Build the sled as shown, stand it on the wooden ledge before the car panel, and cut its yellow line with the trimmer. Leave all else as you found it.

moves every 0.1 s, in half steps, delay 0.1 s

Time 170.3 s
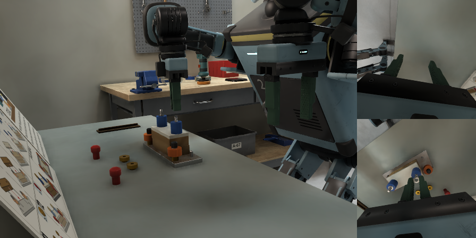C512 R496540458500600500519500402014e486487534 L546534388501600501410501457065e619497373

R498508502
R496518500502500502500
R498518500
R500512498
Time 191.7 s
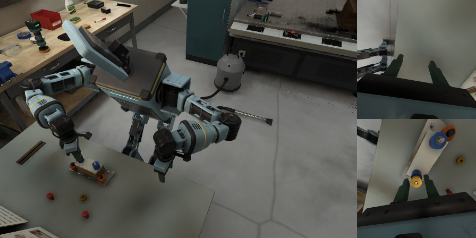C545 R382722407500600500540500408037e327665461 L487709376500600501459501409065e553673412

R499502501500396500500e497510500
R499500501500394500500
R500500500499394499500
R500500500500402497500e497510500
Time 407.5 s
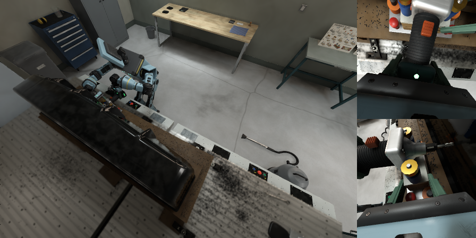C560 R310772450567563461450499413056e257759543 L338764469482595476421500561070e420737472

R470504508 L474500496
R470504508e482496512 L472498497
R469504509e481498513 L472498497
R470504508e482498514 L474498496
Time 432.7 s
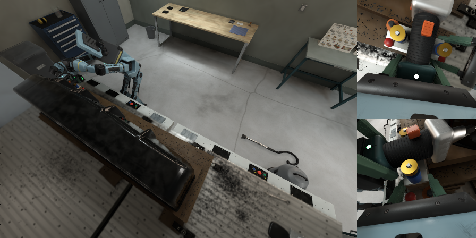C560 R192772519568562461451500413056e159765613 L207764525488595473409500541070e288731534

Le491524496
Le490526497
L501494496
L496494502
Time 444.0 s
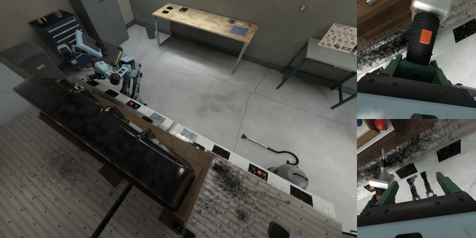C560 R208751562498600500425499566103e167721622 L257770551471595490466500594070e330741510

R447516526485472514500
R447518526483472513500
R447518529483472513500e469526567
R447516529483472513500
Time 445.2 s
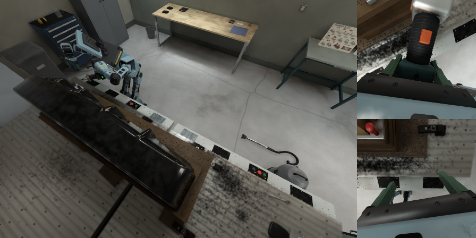C560 R185759573485595473405493530110e153734648 L257770551471595490466500594070e330741510

B500503500
B500504500
B500506500
B500507500
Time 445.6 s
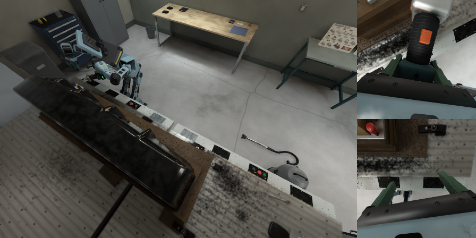C560 R186759573485595473405493530110e154734648 L258770550471595490466500594070e331741510

B500508500
B500509500
B500511500
B500512500
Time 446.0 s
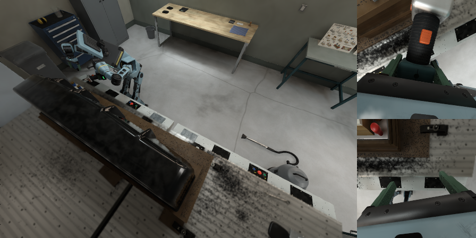C560 R189759571485595473405493530110e157734646 L261770549471595490466500594070e334741508

B500514500
B500515501
B500516501
B500517500
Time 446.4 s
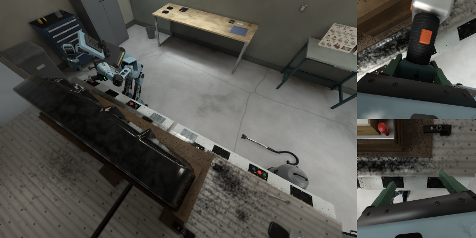C560 R194759568485595473405493530110e162734643 L266770546471595490466500594070e340741505

B500518500
B500520500
B500521500
B500522500
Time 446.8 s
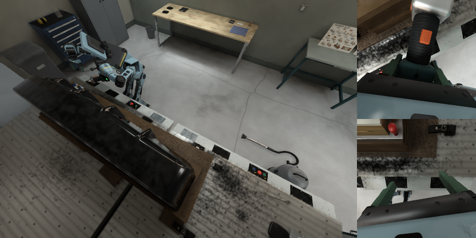C560 R201759564485595473405493530110e169734639 L273770542471595489466500594070e347741501

B499523500
B499524500
R502498501 B500525500
B500526501
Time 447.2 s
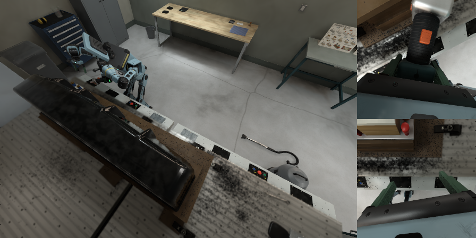C560 R210759559485595473405493530110e178734634 L282770537471595490466500594070e356741496

B500528501
B500529500
B500529500
B500530500
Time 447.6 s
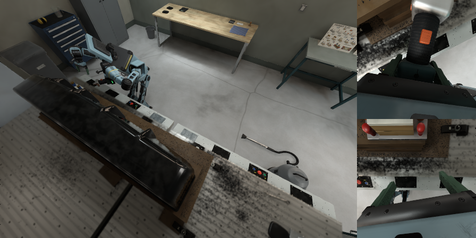C560 R221758553485595473405493530110e189734627 L293770530471595489466500594070e366741490

B500531500
B500532500
B500533501
B500534501
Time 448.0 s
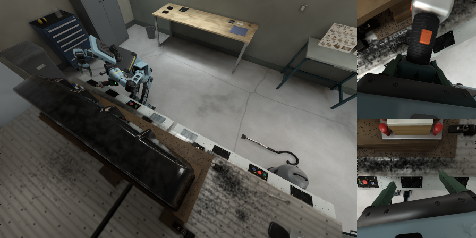C560 R233758546485595473405493529110e201734620 L305770524471595489466500594070e378741483

B500534500
B500535500
B499536500
B499537500
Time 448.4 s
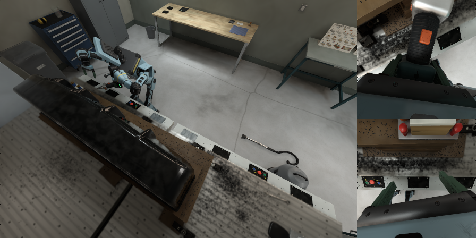C560 R246758538485595473405493529110e214734613 L318770516471595489466500594070e392741476

B500537501
B500537501
B500538500
B500539500
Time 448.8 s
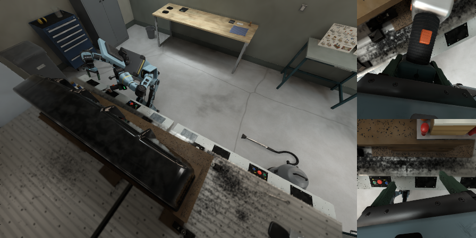C560 R261758530485595473405493529110e228734604 L333770508471595489466500594070e406741468

L502492501 B500539500
B500539501
B500540501
B500540500
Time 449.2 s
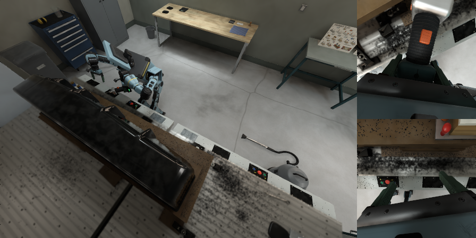C560 R276758521485595473405493529110e243734596 L348770499471595489466500594070e421741459

B500540500
B499540500
B499540500
B500541501
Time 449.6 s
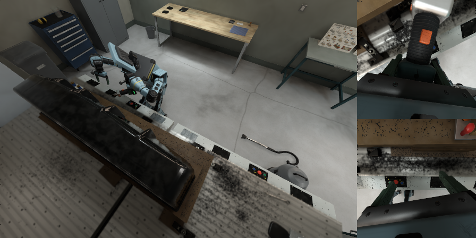C560 R291758512485595473405493529110e259734587 L363770490471595489466500594070e437741451

B500541501
B500541500
B500540500
B500541500
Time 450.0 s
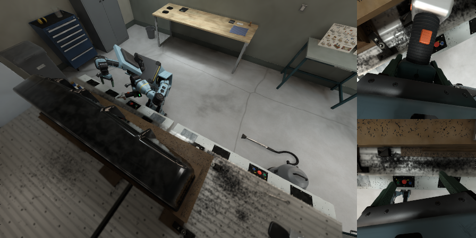C560 R307758503485595473405493529110e275734578 L379770481471595489465500594070e453741442

B500541501
B500540501
B500540500
B500540500
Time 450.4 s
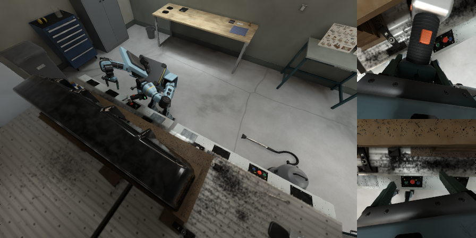C560 R323758494485595473404493529110e290734569 L395770472471595489465500594070e469741433

B499540500
B499539501
B500538501
B500538500
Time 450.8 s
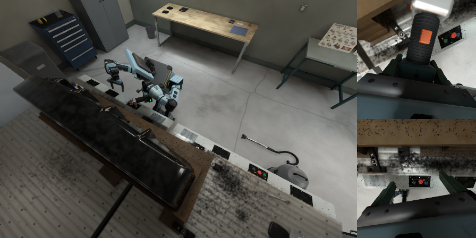C560 R339758486485595473404493529110e306734560 L411770464471595489465500594070e484741424

B500538500
B500537500
B500537500
B500536500
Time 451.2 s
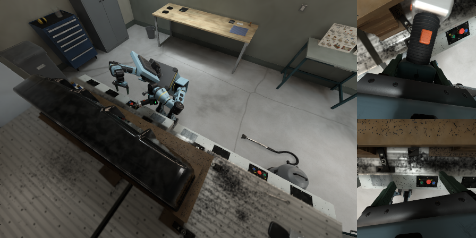C560 R353758477485595473404493529110e320734552 L425770456471595489465500594070e499741416

B500535501
B500535501
B500535500
B500534500
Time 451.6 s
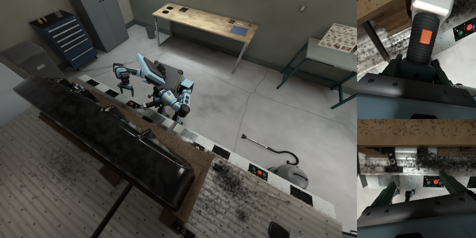C560 R367758469485595473404493528110e334734544 L439770448471595489465500594070e513741408

B499532500
B499531501
B500531501
B500530500
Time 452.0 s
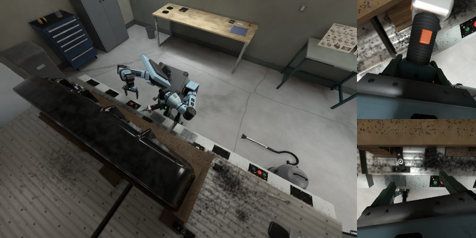C560 R380758462485595473404493528110e347734536 L452770441471595489465500594070e526741401

B500529500
B500528500
B500527500
B500526500
